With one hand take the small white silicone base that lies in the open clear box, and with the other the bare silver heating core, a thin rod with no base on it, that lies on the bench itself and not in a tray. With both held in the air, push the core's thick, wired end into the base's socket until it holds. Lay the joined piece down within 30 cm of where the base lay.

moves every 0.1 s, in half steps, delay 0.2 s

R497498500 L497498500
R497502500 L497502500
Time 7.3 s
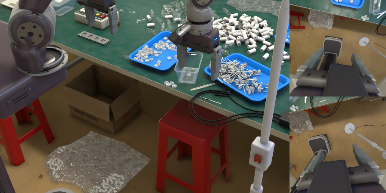C537 R534657481499600500578500438094e486549475 L462657557501600500578499438094e413552543

R497510500e500514500 L497512500e500514500
R496524499e500528500 L497524500e500528500
R496536499e500540500 L497536500e500538500
R497546500e504546501 L497546500e503546500
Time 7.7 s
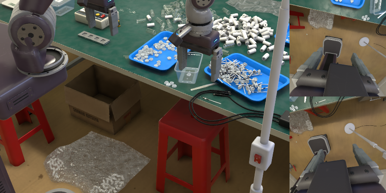C537 R534660481499600500578501438094e486552475 L462660557500600500578500438094e413555543

R497552500e507550501 L496552499e504550501
R497548500e504548501 L499548499e503548500
R499540499e500544500 L499542499e501544499
R499538499e500544500 L497540500e500544500
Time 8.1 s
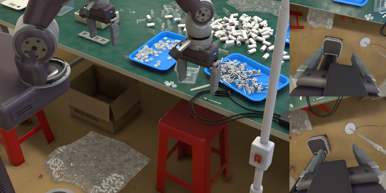C537 R534671481499600500578501438094e487562475 L462671557500600500578500438094e414565543

R497540500e500544500 L496540499e500544500
R497540500e500544500 L497540500e500542500
R497540500e500544500 L497542500e500544500
R497542500e500544500 L497544500e501546501
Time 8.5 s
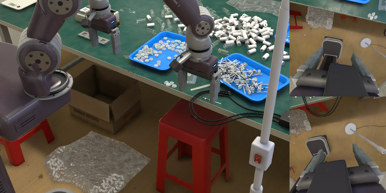C537 R534680481499600500578501438094e487571475 L462680557500600500578500438094e414574543

R497544500e503546500 L497544500e503546500
R497540500e500544500 L499540499e500542500
R497540500e500544500 L499540499e500544500
R497540500e500544500 L497542500e500544500
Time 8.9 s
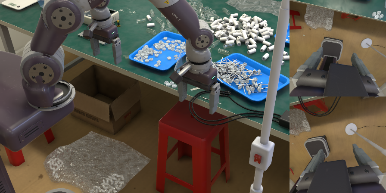C537 R534689481499600500578501438094e487580475 L462689557500600500578500438094e414583543

R497536500e500542500 L497538500e499542499
R499524499e496534499 L497526500e496534499
R499512499e496520499 L497512500e496520499
R496502499
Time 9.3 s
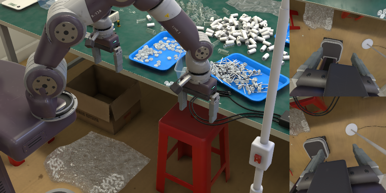C537 R534697481499600500578501438094e486588475 L462697557500600500578500438094e413591543

hold
hold
hold
R504498523498510496500
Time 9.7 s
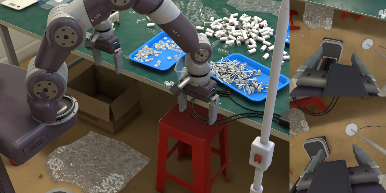C537 R534697481499600500578501438094e486589475 L462697557501600500578500438094e413592543

R512496546497524492500
R518492571498538487500
R523492584498548485460
R524492585499554480460
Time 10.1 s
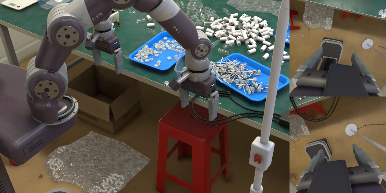C537 R537696489504600498568496426094e485589480 L462697557500600500578500438094e413592543

R521492580501554479460
R520490578503554479460
R521492577505554480500
R521492577506554479500
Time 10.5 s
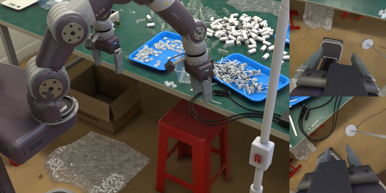C537 R542695506516598493533488407022e484591490 L462697557500600500578500438094e413592543

R521492577508554477500
R521496580509552476500
R521508580512552475500
R522532567512550475500
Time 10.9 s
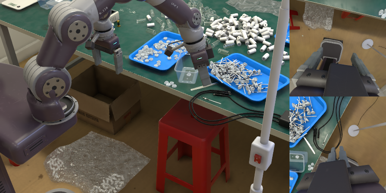C537 R547694523528595488493489401014e484596501 L462697557500600500578500438094e413592543

R523556554512544478500
R517564532508528486500 L499498499
R509554511504510493500
R504534498
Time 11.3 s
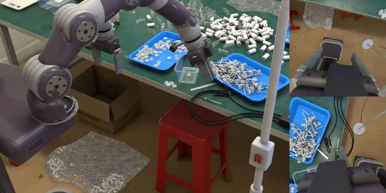C537 R552704534537592484463499407014e486608510 L462697557500600500578500438094e413592543

R500520494
hold
R497502500
hold
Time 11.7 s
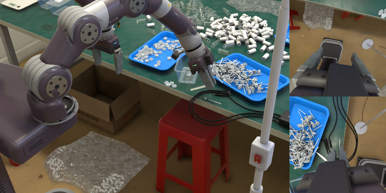C537 R552710534538591485463500407014e488612511 L462697557500600500578500438094e413592543

hold
R499496499
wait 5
R496496499
hold
hold
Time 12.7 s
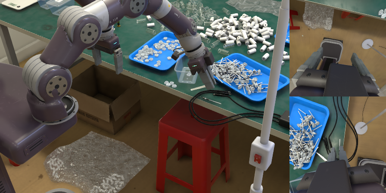C537 R552710534538591485463500407014e487612511 L462697557500600500578500438094e413592543

R497496500
hold
R497498500
R499510499
R499524499
R500540497
R500550497
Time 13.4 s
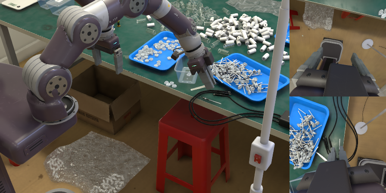C537 R552711534538591485463500407014e488614511 L462697557500600500578500438094e413592543

R499546499501502499500
R497536500
R497526500
R497518500
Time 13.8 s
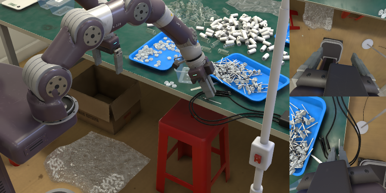C537 R553721534538591484462500407014e490621513 L462697557500600500578500438094e413592543

R499512499
R499508499
hold
hold
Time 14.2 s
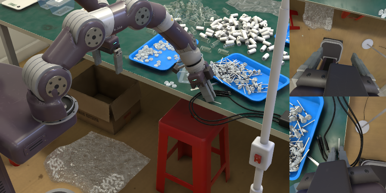C537 R553724534538591485462500407014e490623513 L461697557501600500578499438094e413592543

R499508499500500500495
hold
R497508500501498501496
R500508503501498501497
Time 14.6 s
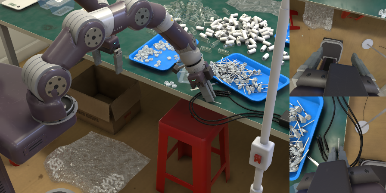C537 R552724533538591484462500408010e490623513 L461697557501600500578500438094e413592543

hold
R500508503501500499497
hold
hold
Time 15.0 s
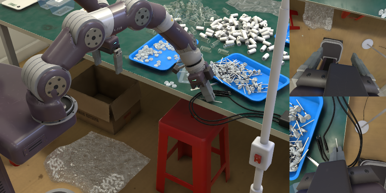C537 R553724534538591484463500407003e491623513 L462697557501600500578500438094e413592543

hold
hold
R496500499501500501504 L505494494501496493500
R493490496 L514490491504492484500
R487470493499490504500 L521484486506486476500
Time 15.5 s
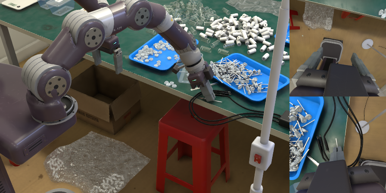C537 R553724534538591485463500407003e490622513 L462697557502600500579498439094e413592543

R480448492496478507500 L522478482506482470500
R471440493496462513500 L523476481504480466500
R469442496496450516500 L525478482503482465460
R469448496495444517500 L525480482500482465460
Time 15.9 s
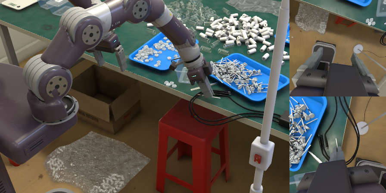C537 R549716533535593489477497403003e488613510 L467693554522597506584484448094e408587539

R469452498496444516500 L525480485497482465460
R466456501498442514500 L525480485496482463462
R463458501499442513500 L524480486496482463500
R460462501500442511500 L524482486496484463500
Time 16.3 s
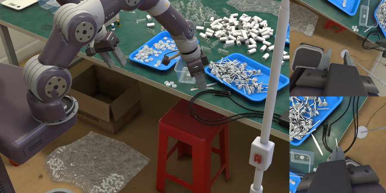C537 R543706532527596500518495402003e485602505 L473689550545589509583462460016e404585536

R459464503505442510500e492478488 L525482485493486463500e485512489
R458466504506440508500e486466479 L526482483490486464500
R458466504506440505500 L525482485489486462500
R459466506506440503500 L525482488489488462500
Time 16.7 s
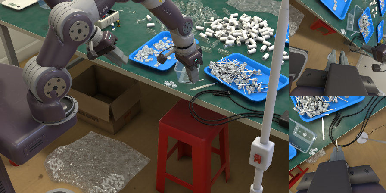C537 R535700533518598512557499418003e482594500 L479686548565575511575440472016e402586534

R456470506507440504500 L525484491489488462500
R455468505509442503500 L528484490487490464500
R455468505511442500500 L529486492487492464500
R454466506513442498500 L530488495486492462500
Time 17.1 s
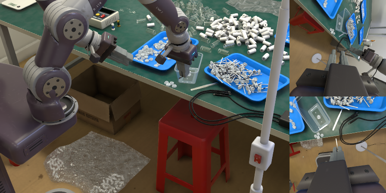C537 R527693534509597523585504448003e478588496 L485683546581557512558420484016e404590533

R451464506513442495500 L530490495486492462500
R448462506514442494500 L532492497486492462500
R449462505515444492500 L533494500486494465500
R455466505514454494500 L530496503488496469500
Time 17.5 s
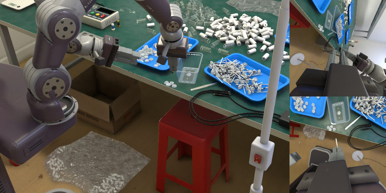C537 R517686535501594534599503487003e473583491 L492681545593535513536407495016e410598534

R463474504511466497500 L527498503492498476500
R477484504507480498500 L519500504495498487500
R489492500 L510500501
R496496499 L503498500500500497500
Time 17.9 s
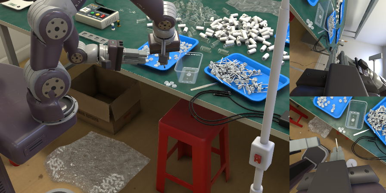C537 R511681536495591541599500513003e469580488 L498680545597520513520402502016e415606534

hold
hold
hold
hold
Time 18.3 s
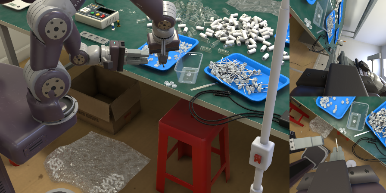C537 R510681536495591541599500513003e469580488 L499680545597519513519402503016e416606534

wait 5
L494496500
hold
hold
hold
L511498502
L526496505499500501500
L537496507
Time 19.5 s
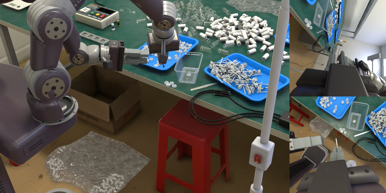C537 R510681536495591541599500513003e469580488 L498680546597519513519402503016e416606534

L544496508497500500500
L539500508
L528500505
L517500502
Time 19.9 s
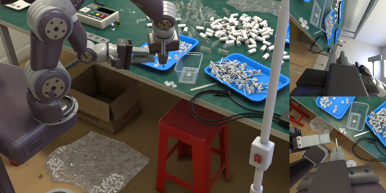C537 R510681536495591541599500513003e469580488 L507680547597520513519402504016e419609535

L509500503
L501498501
hold
hold
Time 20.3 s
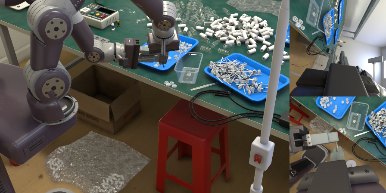C537 R510681536495591541599500513003e468580488 L511681548597520513520402504016e420610535

hold
L497498500500498500484
hold
hold
hold
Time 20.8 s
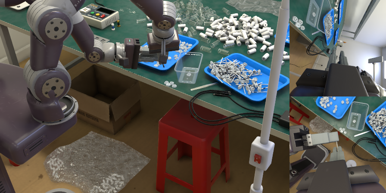C537 R510681536495591541599500513003e468580488 L511680548597520513520402504002e420610535

hold
L499498499
hold
hold
R497498500500500500520
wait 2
R497498500
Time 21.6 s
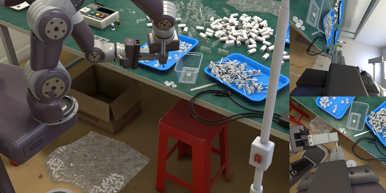C537 R510681536495591541599500513011e468580488 L511681548597520513520402504002e420610535

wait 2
R499496499
R498490496
R498480493
R498470487
R504472496500504500500 L487496499501500499500
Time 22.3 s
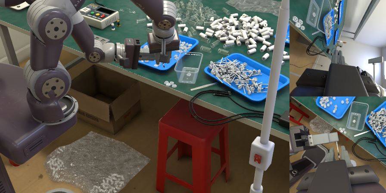C537 R510680536495591541599500513023e468580487 L511681548597520513520402504002e420610535

R516482512499510499500 L470492497504500498500
R524502530497516500500 L459490497517498497500
R524524542499520499500 L460490499535494492500
R522538547499524499500 L466490498549492488500
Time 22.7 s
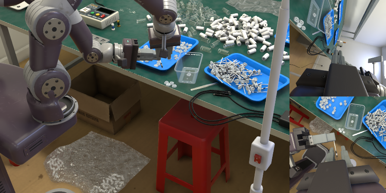C537 R513676536497592540600500508023e468579488 L507680547597519514519402502002e418608534

R522544547500528500500 L470490497555492488500
R523542549501530499500 L472490498555490485500
R523544549503532497500 L472492498555490485500
R522542547503532497500 L472494498555490485500
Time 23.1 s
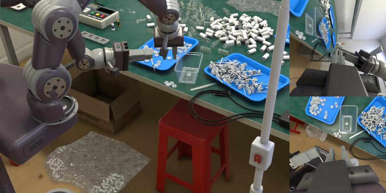C537 R518684546503592539600500490023e473585496 L501678547597506523513406470002e419612531

R520542549503532497500 L473492497555492485500
R525540550503532497500 L473494497556490487500
R526536551504530498500 L472494495555490488500
R530532553506530497500 L473494494555490485500
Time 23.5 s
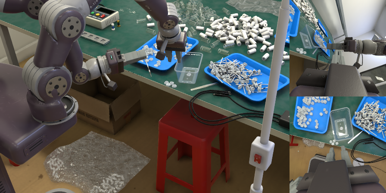C537 R523694556513592538595499468023e477593504 L495677547595486528508423437002e421621529

R533528555506528497500 L473494494555492485500
R535522554506526497500 L471498493555492485500e499552510
R533516550506522497500 L471498493553492487500e491552513
R530508544506518497500e508524515 L468498490553492487500e482550516
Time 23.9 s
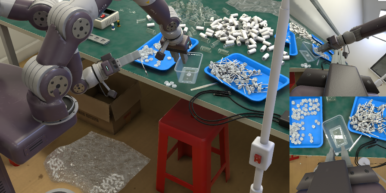C537 R530701567521591536586500450023e480601512 L490676546591468525508453412002e422630530

R525504537503512497500e506518514 L466498490555492485500e478548518
R519502529501506499500e509526517 L469500493548492487500e475544518
R514502521e506520508 L474502492536494490500e472536515
R507500510e506514505 L483500495522496493500e478522509
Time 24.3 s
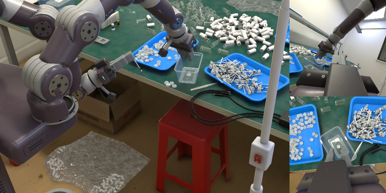C537 R537703575527590536580500440023e482608517 L484676544586451515511489401002e418640533

Re501504501 L490498496511498497500e487510505
hold
hold
R497498500
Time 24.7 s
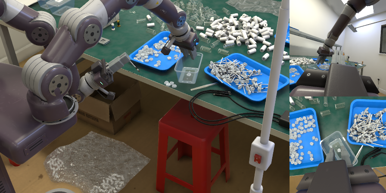C537 R538704577527590536580500440023e483609518 L481677543584446510514502401002e415642534

hold
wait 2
R496512499499498501500
R494530500496496502500
R494550500494492503500
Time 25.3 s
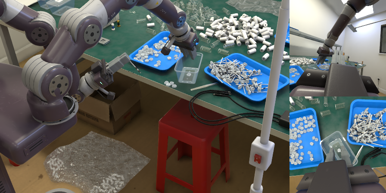C537 R538705577526590536580500440023e483610518 L481677543584446510514502401002e415642534

R494562500494492503500
R496562499497494503500
R496552499
R499538499
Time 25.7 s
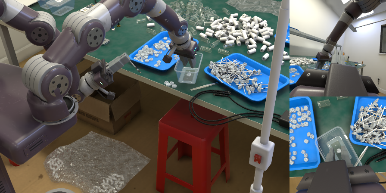C537 R537717577522592533583500444023e486619521 L482677543584447510514502401002e415642534

R499526499
R497516500
R497508500
hold
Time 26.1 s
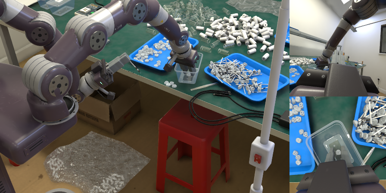C537 R537724577522592534583500445023e487624522 L482677543584447510514502401002e415642534

hold
R497504500500500500497
hold
R497504500500500500497
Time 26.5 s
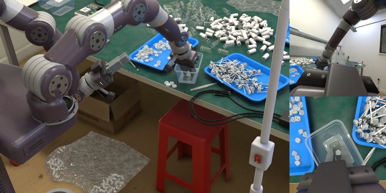C537 R537724577522591534583500445021e487624522 L481677543584446510514502401002e415642534

hold
R497504500500500500497
hold
R497504500499500501497
